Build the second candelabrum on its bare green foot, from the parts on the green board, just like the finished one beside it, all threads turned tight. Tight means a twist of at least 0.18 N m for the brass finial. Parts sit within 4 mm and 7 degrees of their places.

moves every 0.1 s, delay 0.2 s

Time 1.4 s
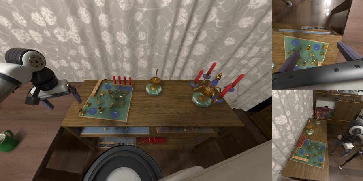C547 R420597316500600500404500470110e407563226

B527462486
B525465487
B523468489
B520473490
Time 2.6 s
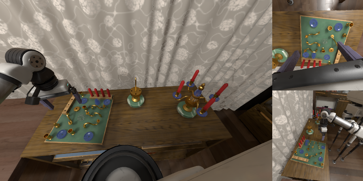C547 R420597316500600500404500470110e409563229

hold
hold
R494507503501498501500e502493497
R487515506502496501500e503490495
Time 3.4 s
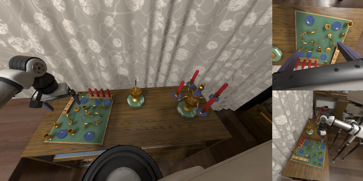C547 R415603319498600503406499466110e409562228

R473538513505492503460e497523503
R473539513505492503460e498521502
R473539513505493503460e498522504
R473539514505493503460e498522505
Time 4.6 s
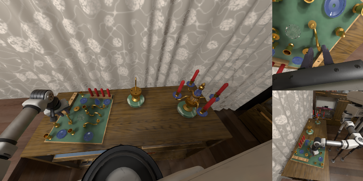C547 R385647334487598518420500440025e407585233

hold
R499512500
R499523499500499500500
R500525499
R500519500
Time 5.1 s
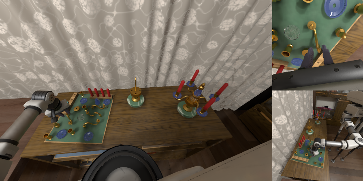C547 R385648334487598518420500440025e407586233

R500510500
hold
hold
R500500500500500501475
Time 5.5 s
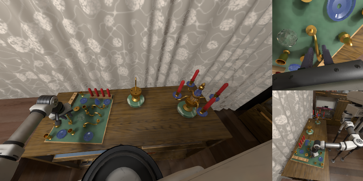C547 R385657333487598518420500440025e408590234

hold
hold
hold
hold
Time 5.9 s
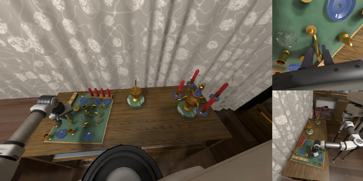C547 R385657333486597518420499440025e408590234

hold
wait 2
R505487501500501500500e500498499
R512474503500503499500
R521464505499505499500
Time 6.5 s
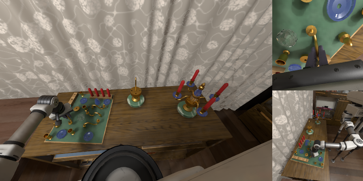C547 R385657333486597518420499440008e408590234

R528458507498507500500
R536460509497508500500
R542467510497508499500
R547476511498507499500
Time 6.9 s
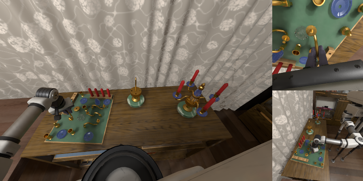C547 R394642335488598517416499445008e407583234

R550483512498507499500e499492519
R552488513498508499500e499496522
R553489513498508500500
R553489513498507500500
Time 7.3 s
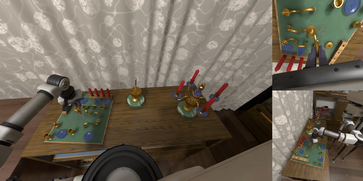C547 R411632339490598515411498454008e406576241

R553489513498507499500
R552489513499507499500
R552489513499508499500
R552489513498508499500
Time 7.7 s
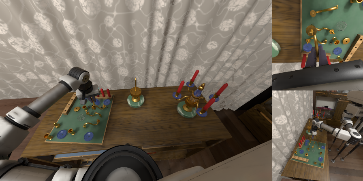C547 R437627346492599513406497466008e407573254

R553490513498507499500
R553490513499507499500e513495541
R552489513499508499500e515497541
R552491513499508499500
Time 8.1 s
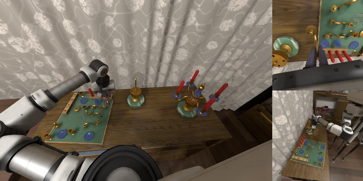C547 R457623350494599512403497475008e410569270

R553495513499507499500
R552503513499507499500
R549510513499507499500
R540513510499506499500
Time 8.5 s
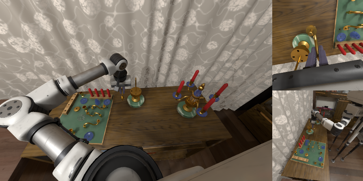C547 R483619356497599511401498488008e418567289

R528512507499505499500
R514508503
hold
hold
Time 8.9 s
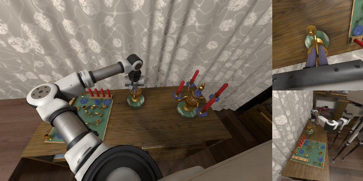C547 R501623361499600509400499497008e428569303

R500499500
hold
R500501499
R500503499
R500504498
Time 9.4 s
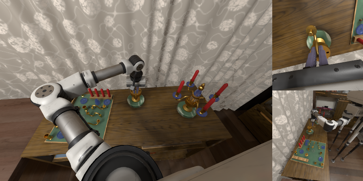C547 R502624361499600509400499498008e428569303

R501504498
R501504498501500499500
R501504498
R500504498
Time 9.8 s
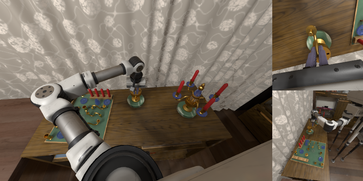C547 R502626360499600509400499498008e428570303

R500505499
R500505500
R500505501
R500505500
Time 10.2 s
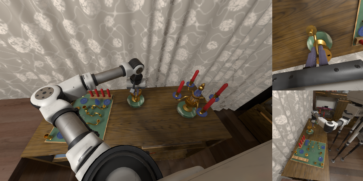C547 R503628360500600510400500498008e427571302

R500505500
R500505500
R500505500
R500505500
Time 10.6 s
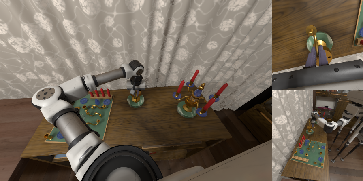C547 R502630360500600510400500498008e427572303

R500505500
hold
hold
R500501500500500500517
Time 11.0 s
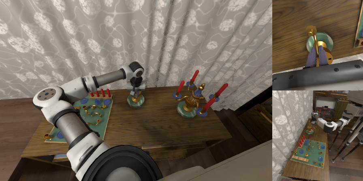C547 R502632360500600510400500498008e427573303

hold
hold
hold
hold
hold
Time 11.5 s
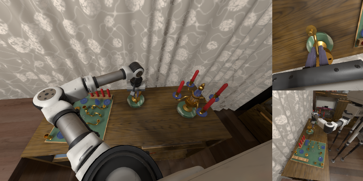C547 R502633360500600510400500498017e427573303

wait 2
R499486500
R497471499500498500500
R489465496499493498500
R479467493498488496500
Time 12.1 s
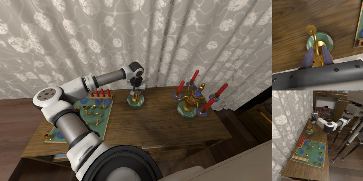C547 R502631360500600510400500498025e427572302

R473475491498484494500e482498474
R470486489497482493500
R470498489497482493500
R470507490497483494500
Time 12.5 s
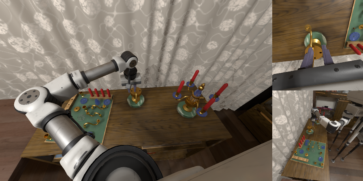C547 R494617357504600508402505481025e422567295

R471514490496483494500
R472517490495482494500
R472518490495482494500
R472518490496483495500
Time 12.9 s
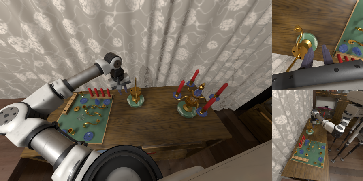C547 R481618353512599505411513456025e414572282

R472517490495483495500
R472517490494483495500
R472518490494483495500
R472517491494482495500
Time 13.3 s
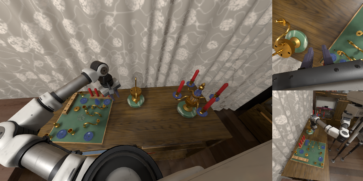C547 R469626348520598502428516433025e410578270

R472517490494482495500
R471517490494483495500
R472517490493484495500
R472517491493483496500
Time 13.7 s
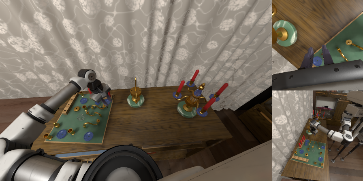C547 R456633344527596500450514415025e407583260

R472517491492483496500
R473517491492484496500
R477514492494487497500
R483510494495491498500
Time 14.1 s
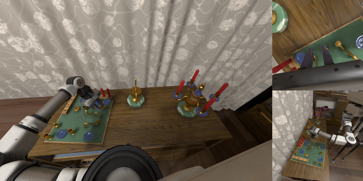C547 R444641340534594497474507404025e407588252

R491505497497495499500
hold
hold
hold
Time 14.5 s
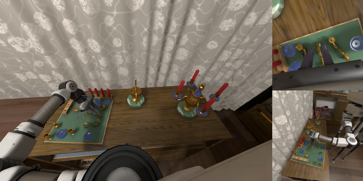C547 R436646337538592495488500401025e407590249

R500511499
R499522498
R499523499
R500517500
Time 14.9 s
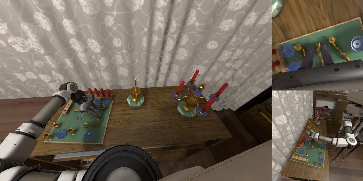C547 R436649337538592495488500401025e407590249

R501509500
R500503500
hold
R500500500500500500475
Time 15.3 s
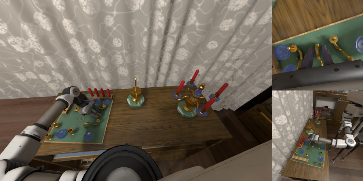C547 R436655337538592495488500401025e408594249

hold
hold
hold
hold
hold
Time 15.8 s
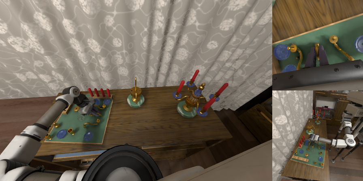C547 R436655337538592495488500401009e408594249

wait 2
R504487503
R510474507500499501500
R517464512500498502500
R522459516500497502500
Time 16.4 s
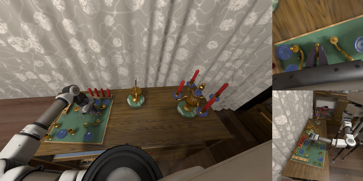C547 R438651338538592496489500401008e408593249

R527458519500497503500
R530462521500498503500
R536473525500498502500
R541483528500497502500
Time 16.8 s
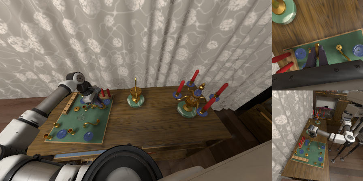C547 R448634345534594497493500400008e407584257

R543488530500497503500
R543489530500497503500
R543490530501497502500
R543490530501497502500
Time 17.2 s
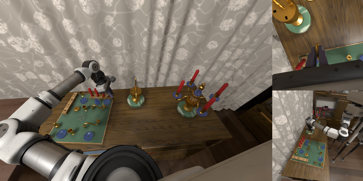C547 R466627357531595498496499400008e411577273

R543489530501497503500
R541491528501498503500
R531499521500498502500
R519507513
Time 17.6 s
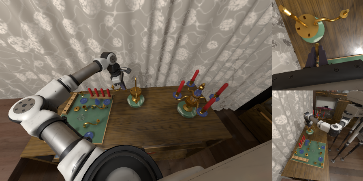C547 R485622370527596500501500400008e419572291

R508507506
R502503502
hold
hold
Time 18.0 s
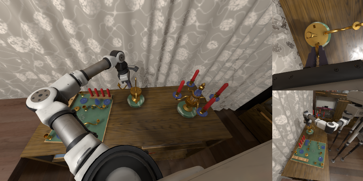C547 R492624375526597500502499400008e425571300

hold
R500501499
R500502498
R500502498501500500500
R500502499
R500503499
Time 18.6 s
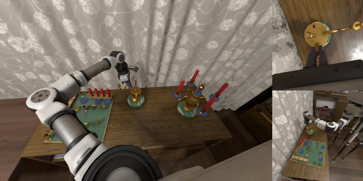C547 R492624375526597500502499400008e425572300

R500505500
R500505500
R500505500
R500505500
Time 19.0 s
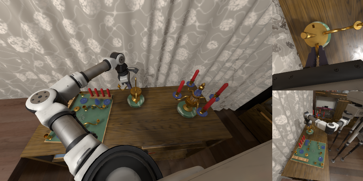C547 R492626374526597501502500400008e425572299

R500505500
R500505500
R500505500
R500505500
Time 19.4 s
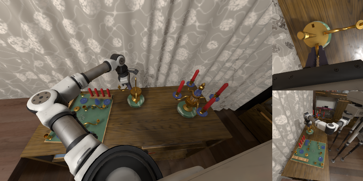C547 R492629374526597501502500400008e425574299

R500504500
R500502500
hold
hold
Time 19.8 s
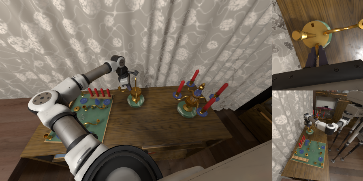C547 R492631374526597501502500400008e425575299

R500500500500500500517
hold
hold
hold
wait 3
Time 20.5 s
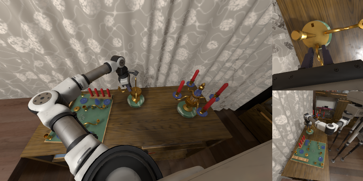C547 R492631374526597501502500400025e425575299

hold
R500487500
R499472499
R494460497500500502500
R486457495500500503500
R471467491500500505500
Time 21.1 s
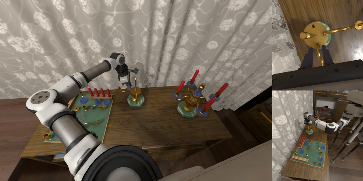C547 R492625374526597501502500400025e425572299

R457481486499500508500
R449493483499500509500
R449503482499500509500
R452516484499500510500
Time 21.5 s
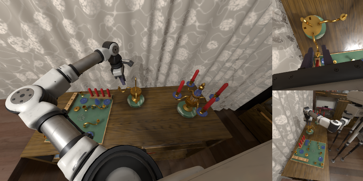C547 R483611371520598501502501400025e422562293

R455526485500500510500
R459533486500500510500e489510481
R461536487499500509500
R462537487499500509500
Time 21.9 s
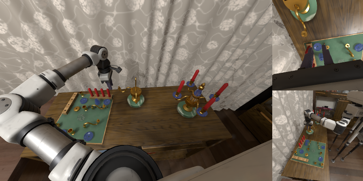C547 R459617363504600501502500400025e416561282

R462537487500500510500
R462536487500500510500
R464534488500500509500
R470528490500501507500
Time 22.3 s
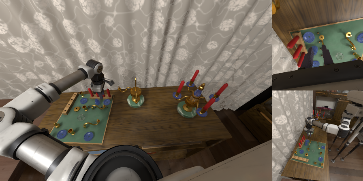C547 R442633358490599500502500400025e412566275

R478521493500500506500
R489511496
R497503499500500501500
hold
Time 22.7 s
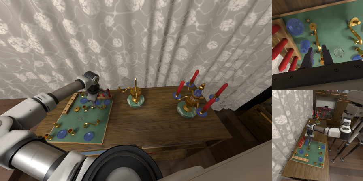C547 R430645354480598500502500400025e410570270

hold
R500507501
R500515501
R500519501
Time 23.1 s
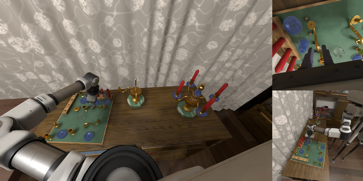C547 R428647353478598500502500400025e410570270

R499519500
R500517500
R500512500501500500500
R500506500
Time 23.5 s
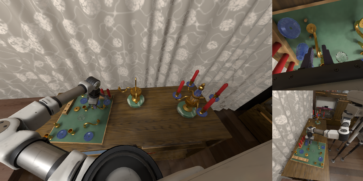C547 R428655354478598500502500400025e410573271

hold
hold
R500500500500500500475
hold
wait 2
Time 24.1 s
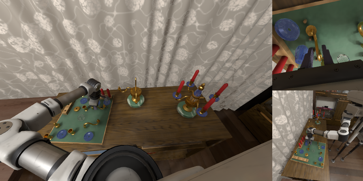C547 R428657354478598500502501400025e410575271

hold
hold
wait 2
R500485500
R501470500
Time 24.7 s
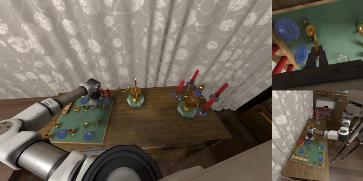C547 R428657354478598500502501400008e410575271

R505457499
R510450499e502477498
R519449499
R529454498499500499500
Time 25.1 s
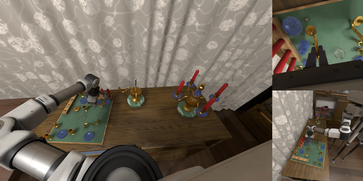C547 R429646354478598501502501400008e410569270

R540463497499500498500
R546471496500500498500
R550477496500500498500
R551480496500499498500
